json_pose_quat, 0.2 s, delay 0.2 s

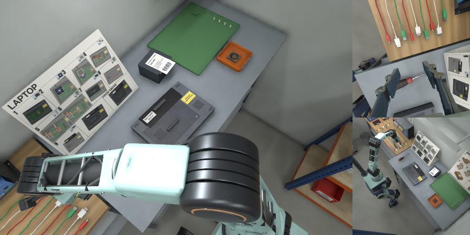R 507 209 167, 17 0 -99, 99 0 17, 60. Base. Camera 197 129 884, 27 -36 -89, -80 -60 0
{"arm": {"position": [0.507, 0.209, 0.167], "rotation": [0.060, 0.704, 0.705, 0.059], "gripper": 0.060}, "base": [0.000, 0.000, 0.000]}

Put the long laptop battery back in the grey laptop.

{"arm": {"position": [0.477, 0.210, 0.183], "rotation": [0.031, 0.706, 0.707, 0.031]}}
